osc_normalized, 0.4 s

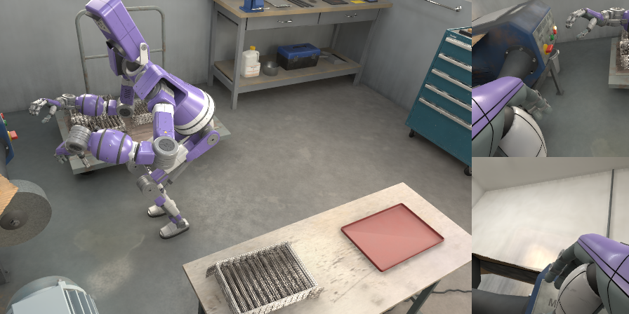R 539 -231 737, 64 69 -35, 38 12 92, 42, tips 15 19 124, 21 75 125, 4 76 125, -12 76 122. L 469 247 795, -21 -15 -97, -58 81 0, 87, tips 15 4 125, 21 -98 126, 4 -98 125, -12 -98 122. Base. Camera 596 1495 1738, -46 -65 -60, -86 51 10

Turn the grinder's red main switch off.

[0.391, 0.064, -0.240, -0.102, -0.299, -0.621, 0.06, -0.001, -0.006, 0.000, 0.000, 0.008, -0.001, 0.000, 0.000, 0.000, 0.000, 0.000, 0.000, 0.000, 0.000, 0.000, 0.000, 0.000, 0.000, -0.82, 0.000, 0.000, 0.000, 0.000, 0.000, 0.000, 0.000, 0.000, 0.000, 0.000, 0.000, 0.000, 0.000, 0.000, 0.000]
